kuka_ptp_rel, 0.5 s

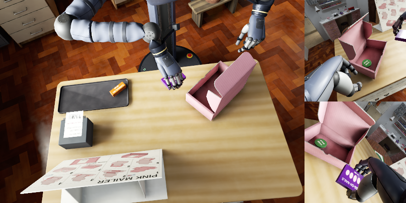R joints 89 50 -94 120 56 -65 59, 512 -131 125, 0 0 -100, 94 34 -1, 53, tips 15 13 124, 21 81 125, 4 81 126, -13 81 122, -28 77 109. L joints 27 52 -20 128 62 -77 42, 465 182 137, -8 -37 -93, -98 21 0, 12, tips 15 -27 124, 15 -66 126, 6 -43 74, -10 -40 66, -21 -39 59. Torso joints 706. Camera 1003 -280 943, -45 4 -89, 28 95 -10

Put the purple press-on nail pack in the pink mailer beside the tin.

R: PTP_REL {A1 -0.38, A2 -5.45, A3 0.74, A4 -4.26, A5 2.07, A6 2.17, A7 -4.93}
R: GRIP(37.7)
L: PTP_REL {A1 -0.03, A2 0.01, A3 0.02, A4 -0.09, A5 0.05, A6 0.05, A7 -0.09}
L: GRIP(12.5)
